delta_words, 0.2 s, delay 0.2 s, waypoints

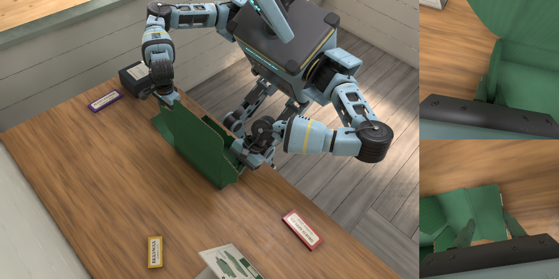R -101 899 778, 6 100 -5, -70 8 71, 63. L 144 912 516, -39 84 -38, -69 1 73, 10. Base. Camera 939, 6 81 59, 100 -7 0

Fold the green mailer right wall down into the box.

R right 20 up 30 near 20 tipnear 1 cw 1 tipright 1 close 3 L right 1 down 20 near 3 tipnear 1 cw 1 tipleft 1 close 2 B499500500
